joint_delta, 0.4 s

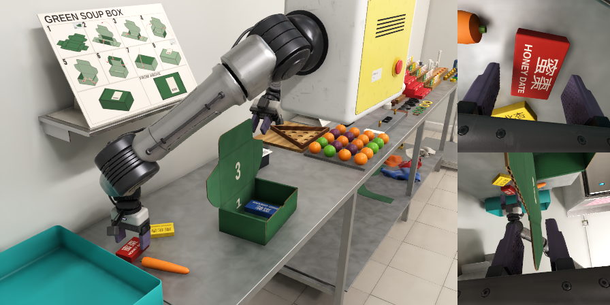R joints 52 60 -85 112 111 -44 -72, 381 -174 264, -13 75 -64, -99 -17 0, 30. L joints 40 45 -80 77 59 -58 -35, 454 327 43, 0 -1 -100, 96 28 0, 75. Torso joints 622. Base. Camera -441 942 763, 60 -70 -39, -76 -65 0

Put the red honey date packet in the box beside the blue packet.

R499499499499499501499500 L494471482440505536482494 T501 B500500500
